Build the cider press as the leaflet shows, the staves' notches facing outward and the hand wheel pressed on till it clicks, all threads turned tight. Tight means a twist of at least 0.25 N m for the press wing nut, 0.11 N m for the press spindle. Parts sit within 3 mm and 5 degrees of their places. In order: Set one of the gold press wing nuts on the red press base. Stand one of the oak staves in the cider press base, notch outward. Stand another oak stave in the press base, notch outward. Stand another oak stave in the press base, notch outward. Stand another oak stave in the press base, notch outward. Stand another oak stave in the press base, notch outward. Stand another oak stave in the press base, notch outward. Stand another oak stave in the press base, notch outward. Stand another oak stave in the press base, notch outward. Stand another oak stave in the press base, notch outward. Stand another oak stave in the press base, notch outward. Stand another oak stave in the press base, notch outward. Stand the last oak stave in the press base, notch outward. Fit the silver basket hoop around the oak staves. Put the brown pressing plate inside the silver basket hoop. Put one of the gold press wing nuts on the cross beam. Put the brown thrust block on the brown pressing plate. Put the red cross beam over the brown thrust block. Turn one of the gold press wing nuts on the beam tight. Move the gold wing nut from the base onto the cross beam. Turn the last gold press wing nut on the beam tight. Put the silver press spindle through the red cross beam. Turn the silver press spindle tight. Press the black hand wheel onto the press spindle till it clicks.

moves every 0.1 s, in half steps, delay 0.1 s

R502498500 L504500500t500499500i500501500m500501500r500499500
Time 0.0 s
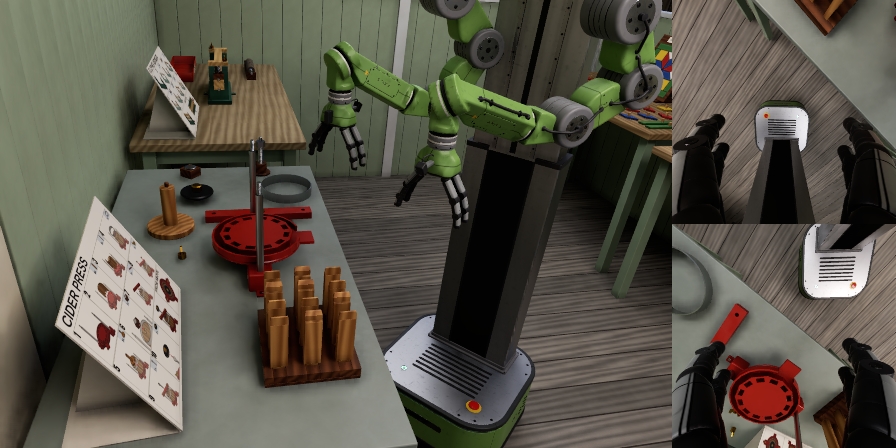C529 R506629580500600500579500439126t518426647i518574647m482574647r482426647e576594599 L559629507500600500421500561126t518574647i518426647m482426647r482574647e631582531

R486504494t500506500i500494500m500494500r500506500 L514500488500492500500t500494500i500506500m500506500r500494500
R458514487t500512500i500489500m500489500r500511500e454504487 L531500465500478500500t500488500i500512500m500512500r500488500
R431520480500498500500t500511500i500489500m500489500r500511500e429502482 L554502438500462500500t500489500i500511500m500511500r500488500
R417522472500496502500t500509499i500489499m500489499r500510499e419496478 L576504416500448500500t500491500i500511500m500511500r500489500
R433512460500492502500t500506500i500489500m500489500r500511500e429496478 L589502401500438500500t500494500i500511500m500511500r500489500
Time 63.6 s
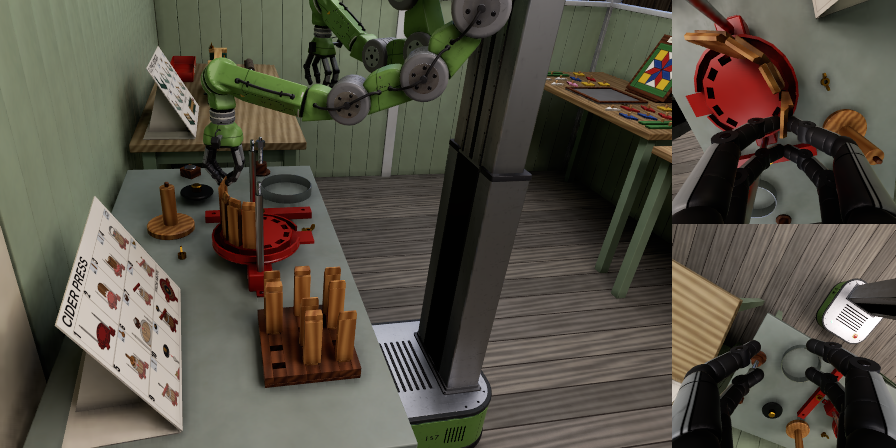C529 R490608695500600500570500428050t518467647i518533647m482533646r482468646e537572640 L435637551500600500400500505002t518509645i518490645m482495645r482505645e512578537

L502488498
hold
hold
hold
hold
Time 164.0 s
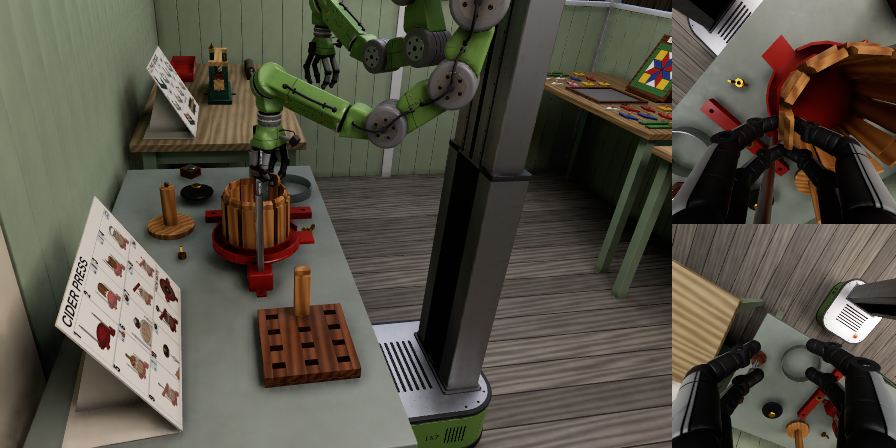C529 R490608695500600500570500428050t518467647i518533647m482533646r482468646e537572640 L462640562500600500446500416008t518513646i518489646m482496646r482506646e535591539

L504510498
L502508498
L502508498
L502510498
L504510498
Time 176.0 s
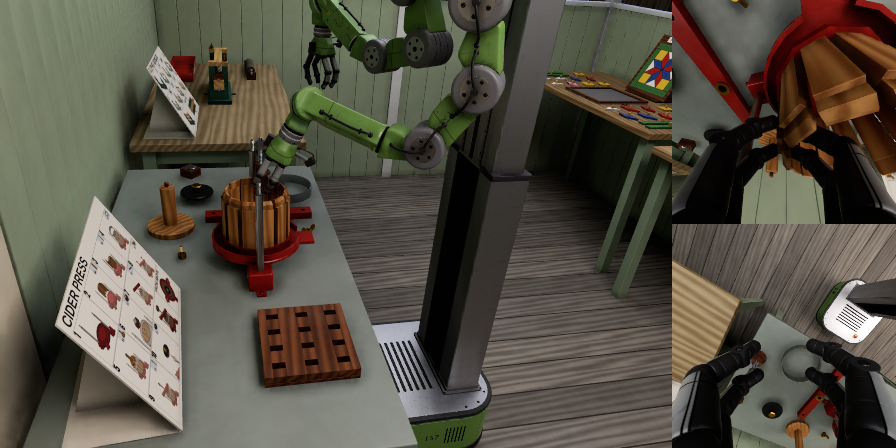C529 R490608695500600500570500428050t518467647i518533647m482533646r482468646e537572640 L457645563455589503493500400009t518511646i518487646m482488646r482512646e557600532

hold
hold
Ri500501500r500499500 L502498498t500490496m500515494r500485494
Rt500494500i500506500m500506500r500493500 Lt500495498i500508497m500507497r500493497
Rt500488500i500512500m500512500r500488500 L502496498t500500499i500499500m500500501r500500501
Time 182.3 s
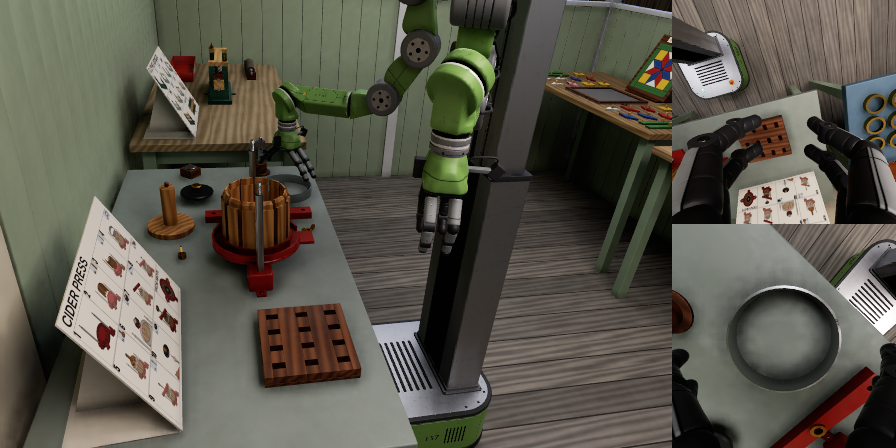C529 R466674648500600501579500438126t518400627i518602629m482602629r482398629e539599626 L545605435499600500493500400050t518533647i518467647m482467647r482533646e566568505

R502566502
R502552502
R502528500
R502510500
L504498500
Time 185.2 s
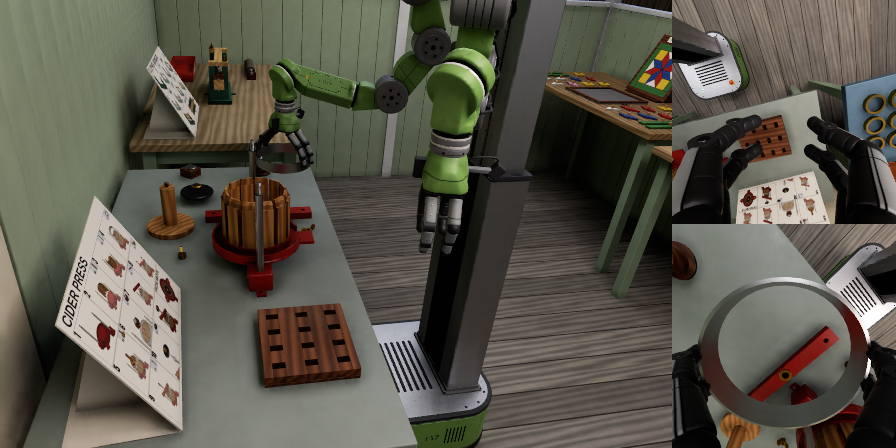C529 R466648623499600501586501448126t519412637i518589636m482590636r482410636e543595623 L545605435500600500493500400050t518533647i518467647m482467647r482533646e566568505

R535400389498478498500
R537404385498476498500
R534416379498472498500
R528424373498468498500
R516444363498462498500
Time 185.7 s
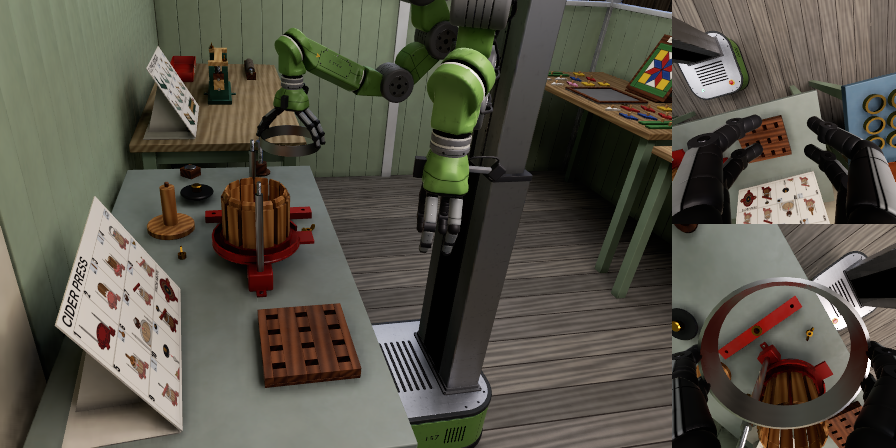C529 R474622591499600501595501469126t519412637i518589636m482590636r482410636e541583618 L546605435499600500493500400050t518533647i518467647m482467647r482533646e566568505

R500466360498458498500
R476496361498458500500
R452520369498458500500
R435540388498462500500t499524509i501465512m501465512
R427548408496468502500
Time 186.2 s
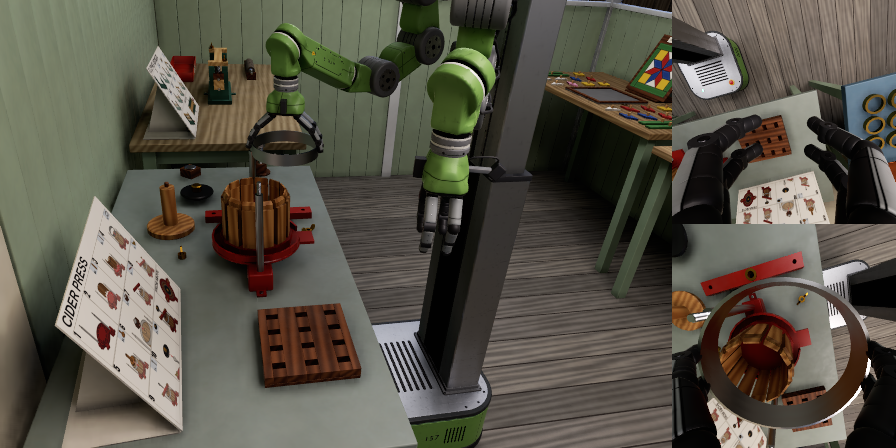C529 R471619560500600502600500501126t519412637i518589636m482590636r482410636e528580605 L545605435499600499493499400050t518533647i518467647m482467647r482533646e566568505

R436550432496476502500
R449546454496484502500
R471538477496490504500
R490530492
R500516500
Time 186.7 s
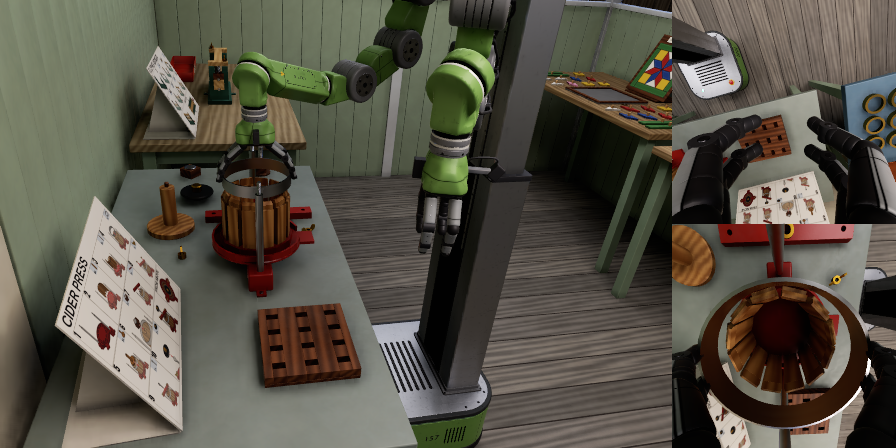C529 R456632544501600502598499520126t519412636i518589636m482590636r482410636e514581592 L545605435499600500493500400050t518533647i518467647m482467647r482533646e566568505

hold
hold
hold
hold
Rt499525510i501466512m501466512r501533512
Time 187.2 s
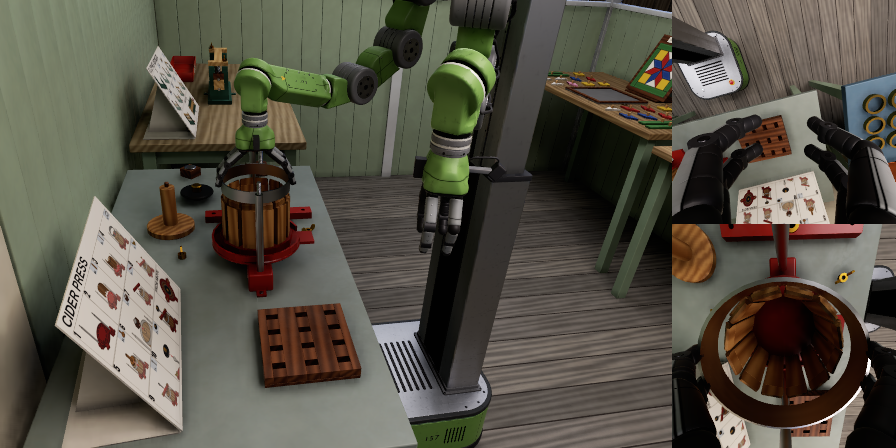C529 R456635543499600501598500520126t519412636i518589636m482590636r482410636e515582592 L546605435499600500493500400050t518533647i518467647m482467647r482533646e566568505

hold
hold
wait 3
R500496504
hold
hold
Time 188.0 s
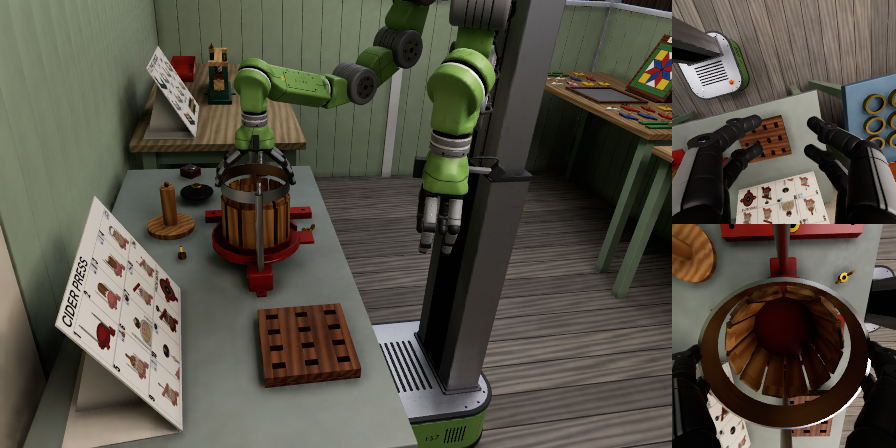C529 R456635543499600501598500521126t519412637i518589636m482590636r482410636e515582592 L545605435499600500493500400050t518533647i518467647m482467647r482533646e566568505

hold
R500496504498500500500
R500496508496500500500
R500498508496500500500
R502502506
R502504504t498526510i501466512m501466512r501533512
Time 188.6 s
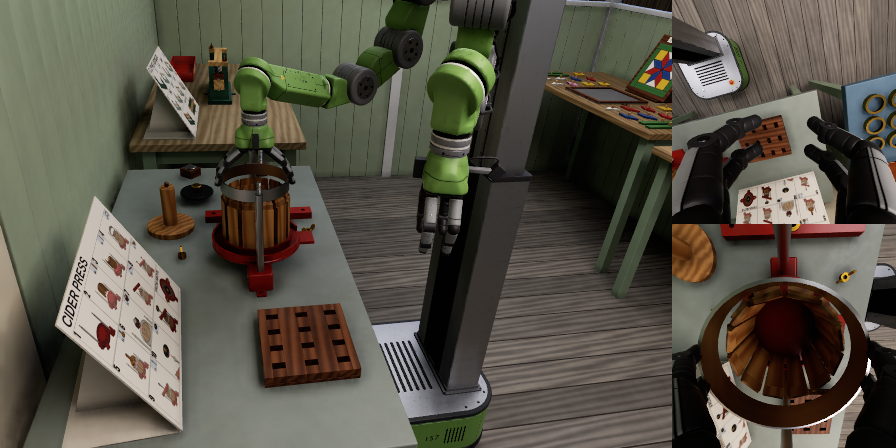C529 R455635544499600499598501521126t519412637i518589636m482590636r482410636e515583593 L545605435499600500493500400050t518533647i518467647m482467647r482533646e566568505

R502506502i501466512m501466512r501533512
R502506502i501466512m501466512r501532512
R502508502i501466512m501466512r501532512
R502508502i501466512m501466512r501532512
R502508502i501466512m501466512r501532512
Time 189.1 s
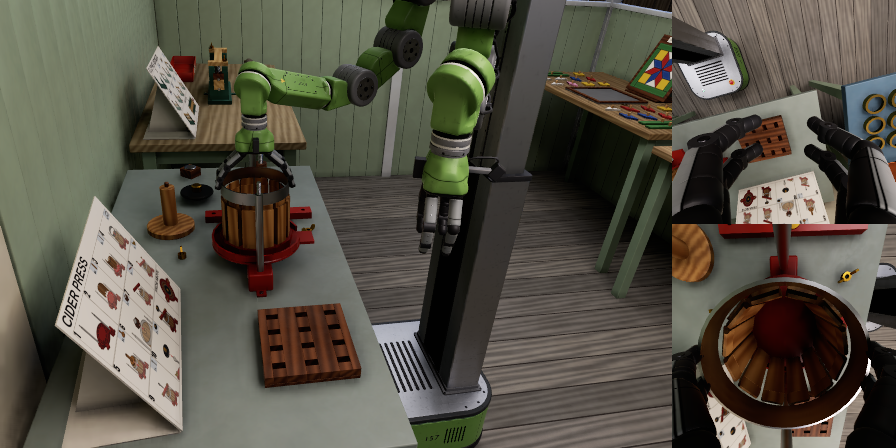C529 R455637544500600499598501521126t518412637i518589636m482590636r482410636e515583594 L545605435499600500493500400050t518533647i518467647m482467647r482533646e566568505

R502506502i501466512m501466512r501532512
R502508502i501466512m501466512r501532512
R502508502i501466512m501466512r501532512
R502508504i501466512m501466512r501532512
R500504504498500500500i501466512m501466512r501532512
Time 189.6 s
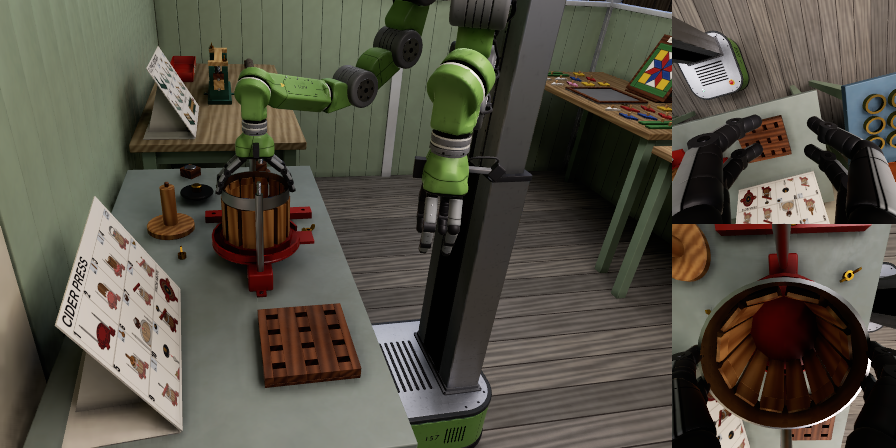C529 R456640544500600499598501521126t518412637i518589636m482590636r482410636e515584594 L545605435499600500493500400050t518533647i518467647m482467647r482533646e566568505

Ri501466512m501467513r501532512
Ri501466512m501466513r501532512
R502500502i501466512m501466513r501532512
Rt499527511i501466512m501466513r501532512
Rt499513506i501484508m501484508r501515507
Rt500500499i500500501m500500501r500500501
Rt500499499i500501499m500501499r500499499
R502498502t500498499i500501500m500501500r500499499
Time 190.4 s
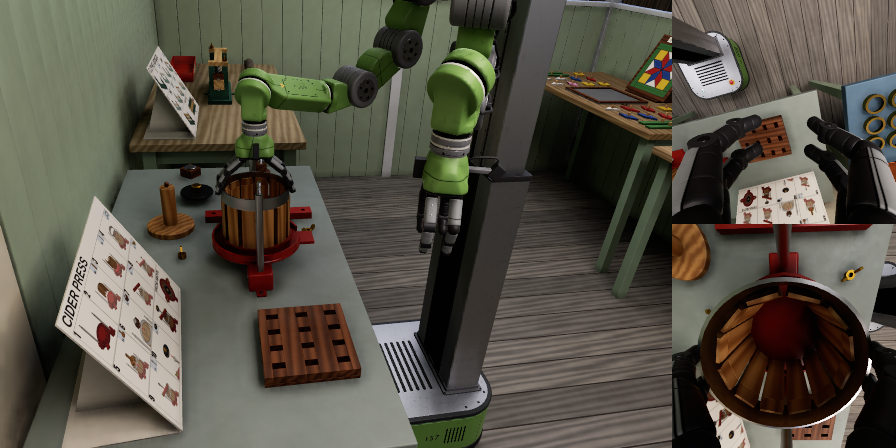C529 R455641544500600498598501521126t518411636i518591635m482592635r482409636e515585594 L545605435499600500493500400050t518533647i518467647m482467647r482533646e566568505

R502496502t500498499i500501500m500501500r500499499
R502494502t500498498i500502499m500502499r500498499
R502478502502500500500t500491492i500509495m500509494r500490494
R502452502t500491493
R500448502502500500500i500506496m500506496
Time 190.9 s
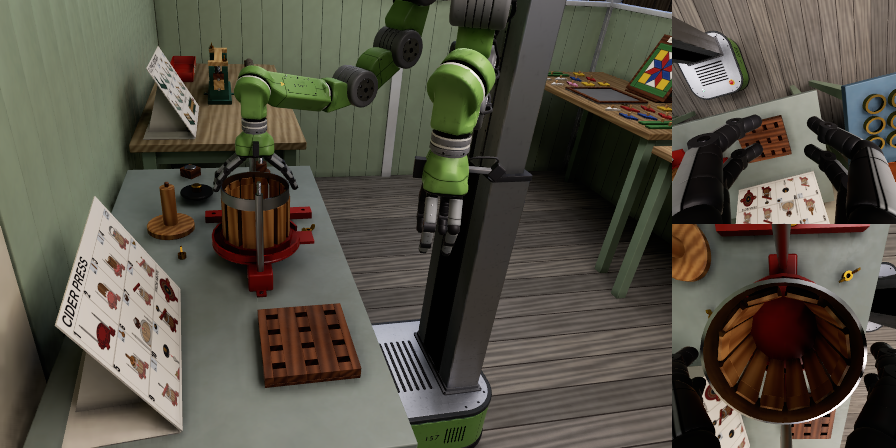C529 R455638544500600499598500521126t519403630i518598631m482599631r482401631e515584594 L545605435499600500493500400050t518533647i518467647m482467647r482533646e566568505

R500470502
Ri500501499
hold
R502500504
R502486504t500506505i500494504m500494504r500506504
R502464504t500511510i500487508m500487508r500512508
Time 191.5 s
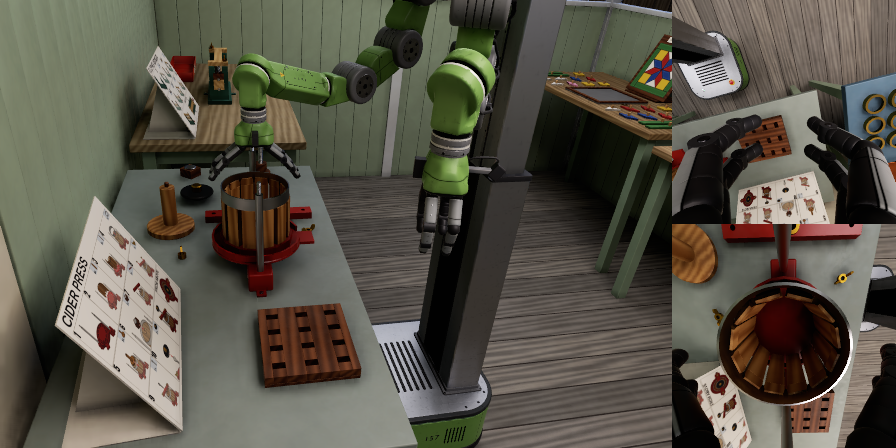C529 R455633544500600500598500520126t519399627i518602629m482602629r482398629e514582593 L545605435499600500493500400050t518533647i518467647m482467647r482533646e566568505

R502452502t500512510i500487508m500487508r500513508
R502456502t500512509i500489507m500488507r500512507
R502468502t500513509i500490507m500489507r500509506
Rt500512508i500488508m500489508r500511508
Rt500510506i500488508m500490507r500511507
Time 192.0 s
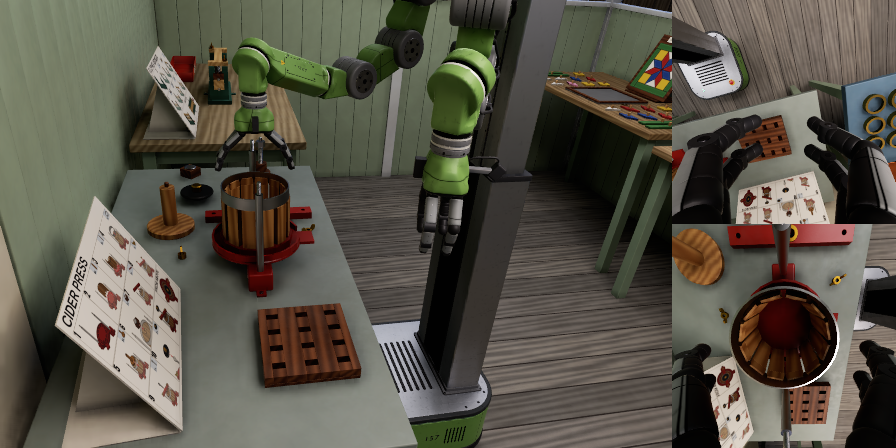C529 R455624544500600499598500520126t519416641i518586639m482586639r482414639e514578592 L546605435499600500493500400050t518533647i518467647m482467647r482533646e566568505

Rt500509503i500487505m500489505r500513506
Rt500508501i500486503m500486503r500514503
Ri500488501m500488501r500511501
Ri500489500m500489500r500511500 B506500500
Rt500503500i500490500m500489500r500511500 B516500500
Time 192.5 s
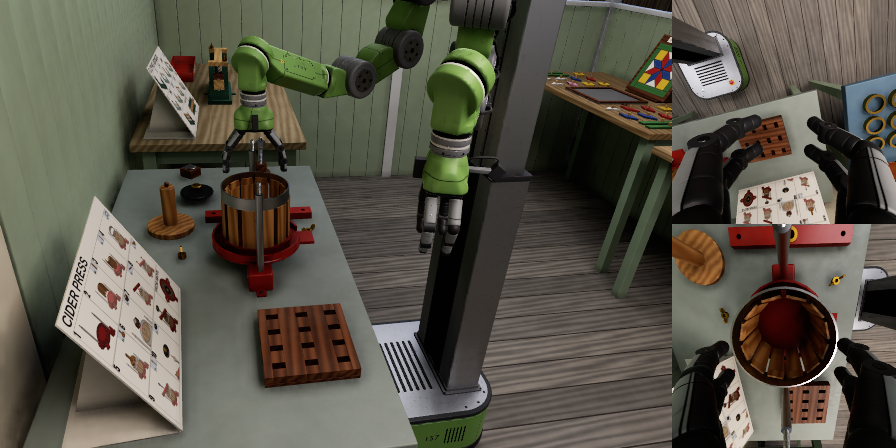C529 R455623544500600500598500520119t519431647i518566647m482567647r482433647e514578592 L545605435499600500493500400050t518533647i518467647m482467647r482533646e566568505

Rt500506500i500490500m500488500r500512500 B528501500
Rt500510500i500489500m500488500r500512500 B539501500
Rt500510500i500490500m500488500r500512500 B547501499
Rt500509500i500489500m500488500r500512500 B550501499
Rt500509500i500489500m500488500r500512500 B550501499
